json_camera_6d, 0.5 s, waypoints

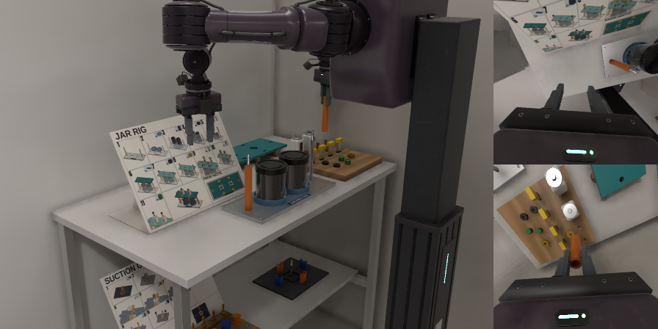R 304 -240 2074, 0 94 34, -47 -30 83, 20. L -124 -68 1434, 0 94 33, 87 -17 46, 46. Base. Camera 653, 0 -94 -33
{"right": {"position": [0.304, -0.240, 2.074], "rotation": [-0.883, 0.158, -0.442, -0.469, -0.295, 0.832], "gripper": 0.020}, "left": {"position": [-0.124, -0.068, 1.434], "rotation": [-0.491, -0.290, 0.822, 0.871, -0.166, 0.462], "gripper": 0.046}, "base": [0.000, 0.000, 0.000]}

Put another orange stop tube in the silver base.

{"right": {"position": [0.257, -0.257, 1.888], "rotation": [-0.883, 0.158, -0.441, -0.469, -0.286, 0.836], "gripper": 0.007}, "left": {"position": [-0.125, -0.069, 1.435], "rotation": [-0.491, -0.290, 0.821, 0.871, -0.166, 0.462], "gripper": 0.046}, "base": [0.000, 0.000, 0.000]}
